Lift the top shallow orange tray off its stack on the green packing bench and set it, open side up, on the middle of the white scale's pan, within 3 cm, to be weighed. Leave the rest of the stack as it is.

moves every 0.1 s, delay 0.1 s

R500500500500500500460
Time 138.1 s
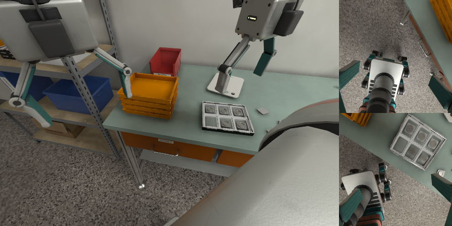C544 R546549332500600500584500555144e627502316 L458548304500600500583500555144e393496253

R493501509500504501460
R482503523499509504460
R471506537499515506460
R464509545499518507460
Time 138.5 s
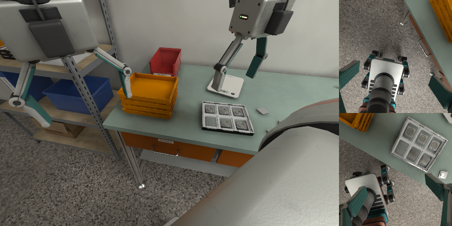C544 R540550338497600499588503547103e623500319 L458548304500600500583500555144e393496253

R462512549499519508460
R461513550499520509460e475497524
R462516551499520509473e477501524
R462518550499521510500e477504524
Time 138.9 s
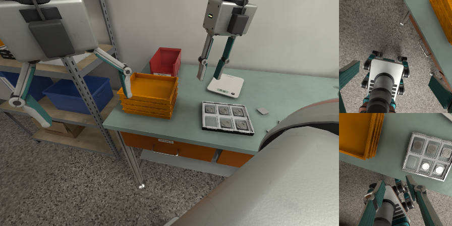C544 R527555356488599499596512524039e613497327 L458548304500600500583500555144e393496253

R464520547500521510500e479506522
R466521543500521510500e481508520
R470523538500521509500e485510518
R473525532500521509500
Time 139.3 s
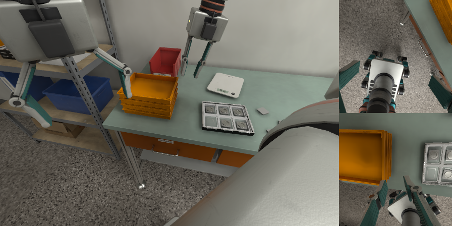C544 R514562371478597502597522499038e605498334 L458548304500600500583500555144e393496252

R478525524500518508500
R483524516500513507500
R489518510500508505500
hold
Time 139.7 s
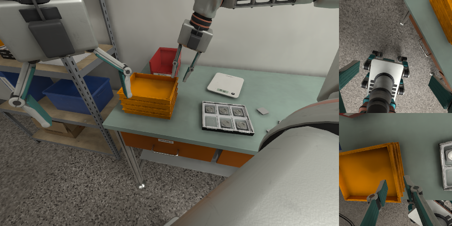C544 R508571378471596505594529482038e603502338 L458548304500600500583500555144e393496252

R498504501
hold
hold
R500501500
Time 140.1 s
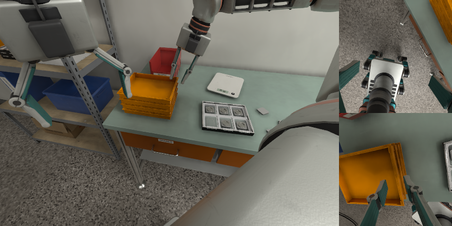C544 R507572378470595506593531481038e603502339 L458548304500600500583500555144e393496253

R499507500
R497515500
R494522500
R493526501501500500500
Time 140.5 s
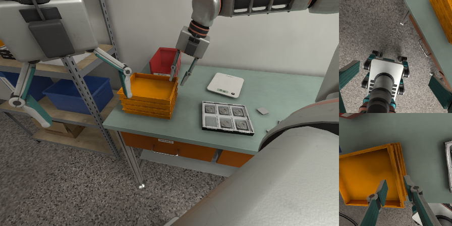C544 R506576378470595506593530480038e602503340 L458548304500600500583500555144e393496253

R493524501
R494521501
R495516501
R496512501
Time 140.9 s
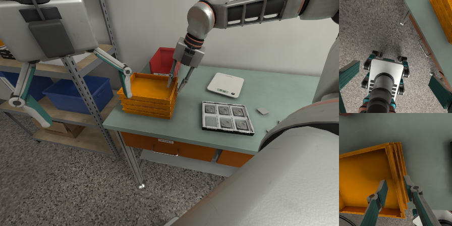C544 R504584379470595507593531481038e599505342 L458548304500600500583500555144e393496252

R498507501
hold
hold
hold
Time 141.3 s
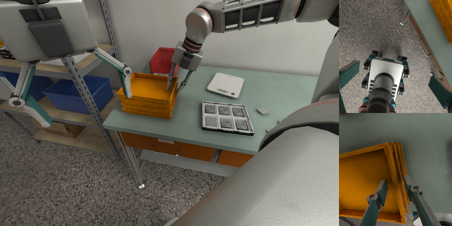C544 R503586379470595507593531481038e599505343 L458548304500600500583500555144e393496252

R500500500500500500462
hold
hold
hold
hold
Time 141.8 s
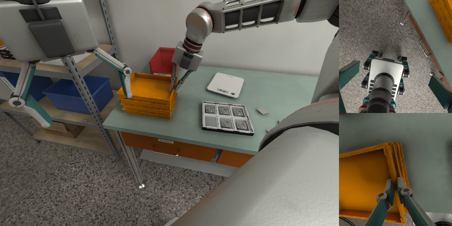C544 R503586379470595507593530481007e599505343 L458548304500600500583500555144e393496252

hold
R500498500
R500494500
R500489500
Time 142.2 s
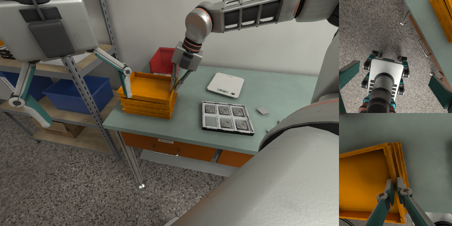C544 R503585379471595507593530481007e598505342 L458548304500600500583500555144e393496252

R500480500e503497497
R499474500e502495496
R500471500
R500474499
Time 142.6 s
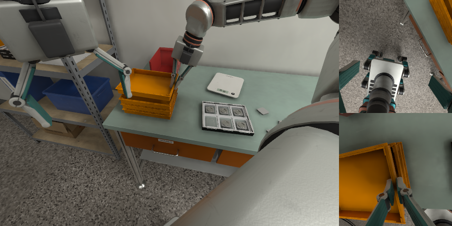C544 R503578379471595507593530481007e599503341 L458548304500600500583500555144e393496253

R500482500
hold
hold
hold
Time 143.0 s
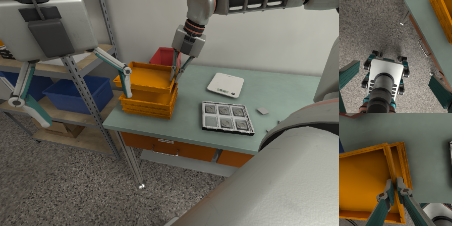C544 R503573379471595507593530481007e599501340 L458548304500600500583500555144e393496252

R509494503
R520488507500501501500
R534483512500502501500
R544482516500503501500
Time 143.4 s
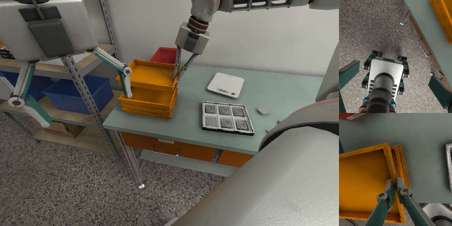C544 R509569381470595507593531480007e604502338 L458548304500600500583500555144e393496252

R552484519500505500500
R556488521500506500500e532517485
R559494521500508499500e531521486
R560498522500508499500e529524487
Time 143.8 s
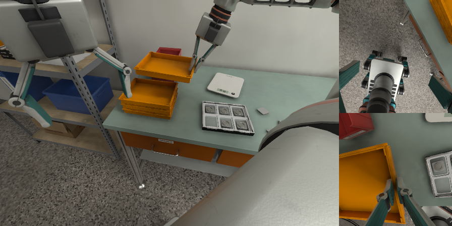C544 R528565388470595509591531474007e615508332 L458548304500600500583500555144e393496252

R560503522500509499500e527525487
R559507522500509499500e525528488
R559512521500510499500
R559515521500510499500
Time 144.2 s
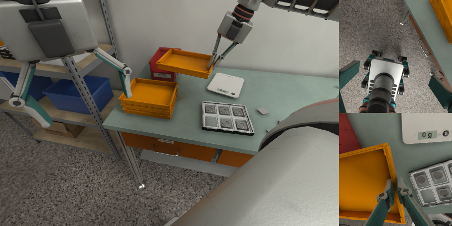C544 R550567396472595512588530464007e625518328 L458548304500600500583500555144e393496252

R558518521500510499500
R557520521500509499500
R556523521500509499500
R556525520500508499500
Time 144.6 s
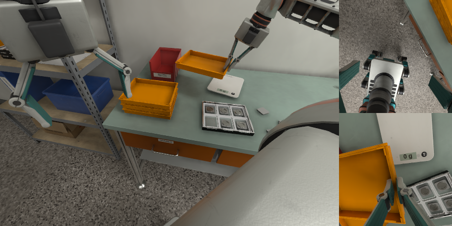C544 R570574404474596514583530454007e631531325 L458548304500600500583500555144e393496252

R554528520500507499500
R553530520500507499500e502543500
R551533519500506498500e500534499
R550533517500505498500e500523499
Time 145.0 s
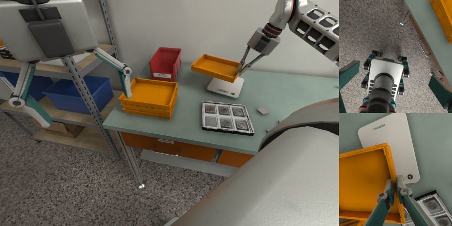C544 R589584411476596516580529447007e632546325 L458548304500600500583500555144e393496252

R544532515e499520500
R539531514
R530529511
R523525509
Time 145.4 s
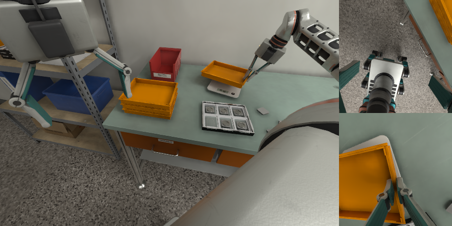C544 R603596416477596516579528445007e632552324 L458548304500600500583500555144e393496252

R515521506
R509516504
R504510502
hold
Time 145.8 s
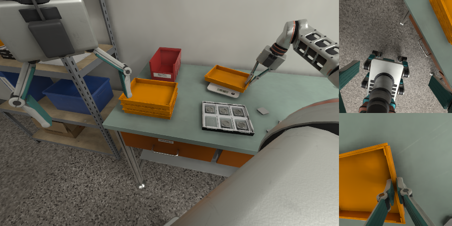C544 R607602417478596516579527445007e631554324 L458548304500600500583500555144e393496252

hold
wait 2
R500501500
R500503500
R500504500
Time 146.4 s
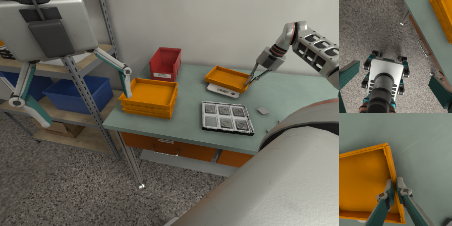C544 R607603417478596516579527445007e631555324 L458548304500600500583500555144e393496252

R500505501
R500505501
R500499500
hold
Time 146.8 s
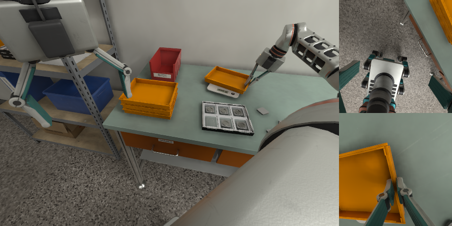C544 R607604418477596516579528445007e631555324 L458548304500600500583500555144e393496253

hold
hold
hold
hold
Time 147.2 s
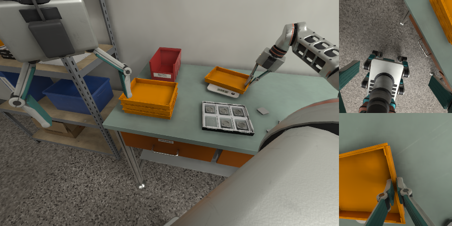C544 R607604417478596516579527445007e632555324 L458548304500600500583500555144e393496252

R500500501500500500523
hold
hold
hold
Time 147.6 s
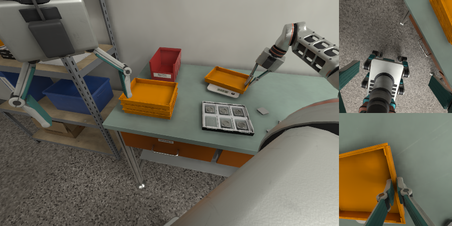C544 R607604418478596516579527445025e631554324 L458548304500600500583500555144e393496252

hold
hold
R500497500
R502489498
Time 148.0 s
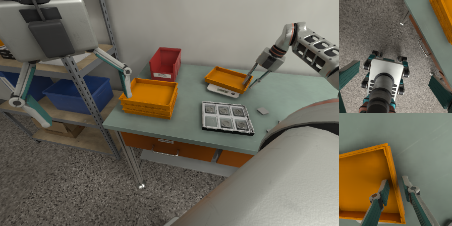C544 R607603418478596516579527445030e631554324 L458548304500600500583500555144e393496252

R505477496500501500500
R509462493500503501500
R511451491499506501500
R512445490497510502500
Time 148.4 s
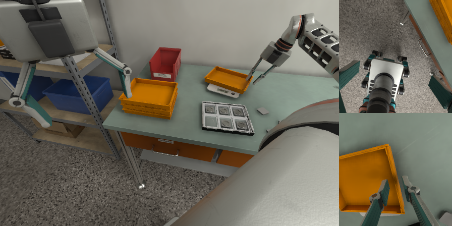C544 R610592416478596517576528442030e633551323 L458548304500600500583500555144e393496252

R512447491496513502500
R510455492496513502500
R507468494497510502500
R504482497
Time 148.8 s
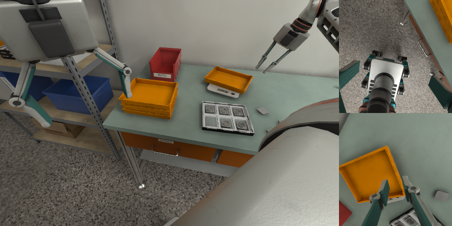C544 R614575413478596517566528430030e633544324 L458548304500600500583500555144e393496253

hold
hold
hold
hold
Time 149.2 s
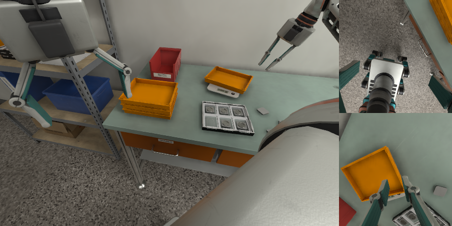C544 R614574413477596516565528429030e633543324 L458548304500600500583500555144e393496252

hold
hold
hold
hold
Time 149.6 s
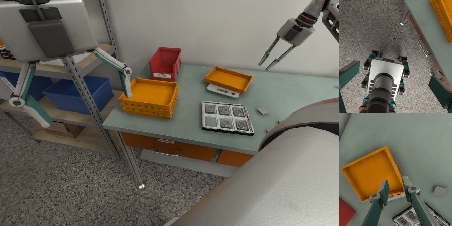C544 R614574413477596516565527429030e633543324 L458548304500600500583500555144e393496252

hold
hold
